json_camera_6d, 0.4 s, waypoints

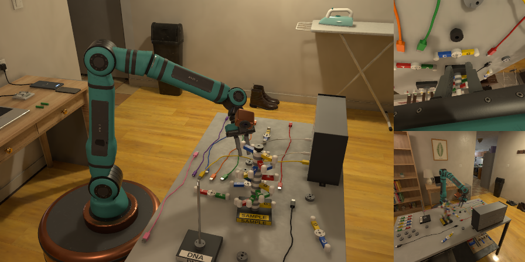R 191 87 1473, 16 97 -15, 97 -14 17, 24. Base. Camera 897, -2 -87 -49
{"arm": {"position": [0.191, 0.087, 1.473], "rotation": [-0.150, 0.176, 0.973, 0.975, -0.137, 0.175], "gripper": 0.024}, "base": [0.000, 0.000, 0.000]}

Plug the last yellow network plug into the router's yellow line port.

{"arm": {"position": [0.090, 0.095, 1.474], "rotation": [0.237, 0.030, 0.971, 0.965, 0.111, -0.239], "gripper": 0.024}, "base": [0.000, 0.000, 0.000]}
